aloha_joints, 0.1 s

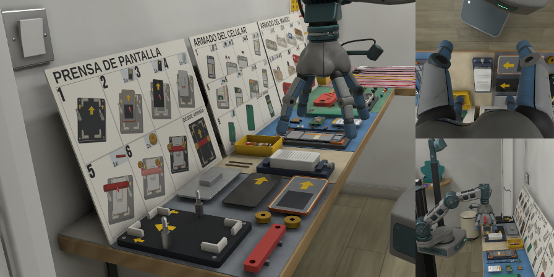R joints 108 -136 42 48 -83 90 43, 346 109 122, 0 0 -100, 37 93 0, 160, tips 0 -94 158, 94 0 157, 0 93 158, -94 0 157. Torso joints 518. Camera -220 836 379, 76 -58 -30, -62 -78 -8
[1.882, -2.378, 0.736, 0.836, -1.445, 1.571, 0.745, 1.00, 0.000, -0.094, 0.158, 0.094, 0.000, 0.157, 0.000, 0.093, 0.158, -0.094, 0.000, 0.157, 0.518]

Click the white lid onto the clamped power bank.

done
